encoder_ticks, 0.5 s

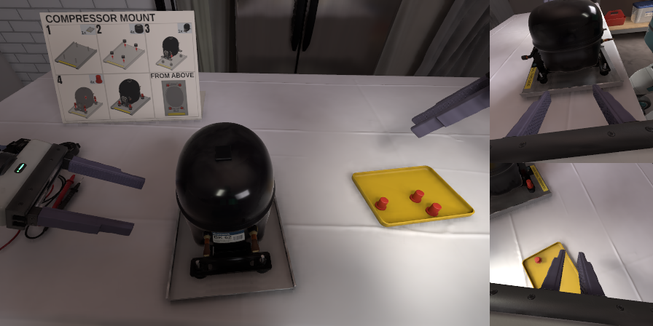R joints 108 63 -95 82 -61 78 -44, 546 -311 913, 24 48 -84, 89 -46 0, 25. L joints 28 89 -36 117 -39 55 -75, 386 216 838, 15 -83 -53, -98 -17 -1, 86. Torso joints 194. Base. Head 3 44. Camera 152 5 1168, 72 4 -69, 6 -100 0
3281,2770,963,2981,1353,2940,1548,25,2364,3060,1643,3376,1601,2669,1200,86,194,0,0,2048,2086,2543

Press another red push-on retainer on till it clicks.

3294,2801,967,2978,1333,2946,1588,25,2364,3061,1643,3376,1600,2669,1200,86,194,0,0,2048,2086,2543
